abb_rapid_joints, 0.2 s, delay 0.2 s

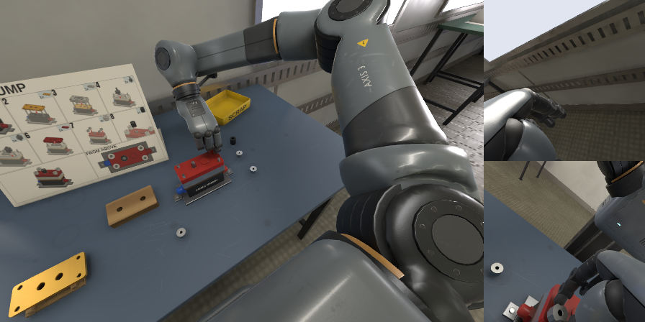R joints 107 58 -112 83 -40 102 34, 472 -157 939, 0 1 -100, -100 3 0, 5, tips 15 31 123, 25 62 124, 6 44 66, -13 41 58. L joints -35 59 64 135 60 -101 45, 313 566 1012, 0 1 -100, -70 -71 -1, 96, tips 17 13 122, 29 -106 123, 6 -107 125, -18 -107 121. Torso joints 533. Base. Camera 118 -41 1286, 57 -35 -74, -52 -85 0
T_ROB_R: MoveAbsJ [107.3,58.4,-112.1,82.7,-40.0,101.5,34.5], vmax, fine, tool0;
T_ROB_R: g_MoveTo 4.9;
T_ROB_R: Set_thumb [14.7,31.5,123.0];
T_ROB_R: Set_index [24.9,61.7,124.0];
T_ROB_R: Set_middle [5.6,44.0,66.2];
T_ROB_R: Set_ring [-13.3,41.0,58.4];
T_ROB_L: MoveAbsJ [-35.4,59.4,64.3,134.6,60.5,-100.9,44.6], vmax, fine, tool0;
T_ROB_L: g_MoveTo 96.0;
T_ROB_L: Set_thumb [16.9,12.7,122.0];
T_ROB_L: Set_index [29.1,-106.0,123.5];
T_ROB_L: Set_middle [5.6,-106.9,124.6];
T_ROB_L: Set_ring [-18.0,-107.0,121.0];
Set_torso [532.6];
Set_base [0.0,0.0,0.0];

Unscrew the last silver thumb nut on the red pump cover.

T_ROB_R: MoveAbsJ [115.3,53.3,-112.5,90.8,-62.3,106.8,-6.8], vmax, fine, tool0;
T_ROB_R: g_MoveTo 0.0;
T_ROB_R: Set_thumb [20.5,55.4,114.0];
T_ROB_R: Set_index [22.9,40.6,114.7];
T_ROB_R: Set_middle [5.6,45.0,63.7];
T_ROB_R: Set_ring [-13.2,41.4,57.6];
T_ROB_L: MoveAbsJ [-35.3,59.5,64.6,134.5,60.7,-101.1,44.6], vmax, fine, tool0;
Set_torso [530.7];
